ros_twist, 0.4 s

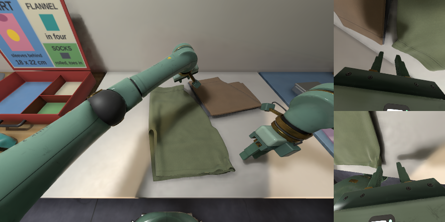R 343 -265 70, -13 24 -96, 17 -95 -26, 40. L 725 -89 91, 59 -15 -79, -21 92 -33, 33. Base. Head 0 50. Camera 208 0 447, 64 0 -76, 0 -100 0

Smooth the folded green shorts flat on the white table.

right_twist: {linear: {x: 0.021, y: -0.056, z: 0.056}, angular: {x: 0.01, y: -0.08, z: 0.13}}
right_gripper: {position: 0.040}
left_twist: {linear: {x: -0.043, y: 0.044, z: 0.075}, angular: {x: 0.29, y: 0.10, z: -0.40}}
left_gripper: {position: 0.033}
cmd_vel: {linear: {x: 0.000, y: 0.000}, angular: {z: 0.000}}
head: {pan: 0.00, tilt: 0.00}
